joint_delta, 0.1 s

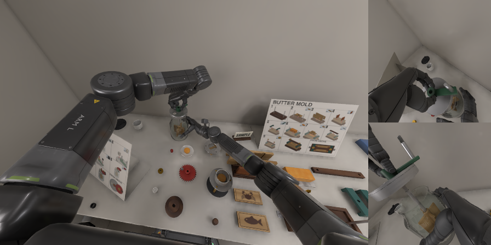R joints 46 12 -63 56 118 -19 -1, 575 95 84, -10 92 -37, 99 11 0, 96, tips 15 -31 111, 21 125 112, 4 125 113, -13 126 109, -30 122 88. L joints 95 5 -101 60 69 -107 130, 579 103 236, 4 1 -100, -21 -98 -2, 17, tips 15 -30 124, 25 -62 125, 7 -63 125, -10 -43 56, -22 -42 51. Torso joints 378. Base. Head 7 46. Camera 75 10 651, 69 9 -72, 12 -99 0

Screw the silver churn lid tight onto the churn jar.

Rt500500500i500500500m500500500r500500500l500500500 L497501500501498502502485t504469486i496516494m499516493r500500500l500500500 E500499
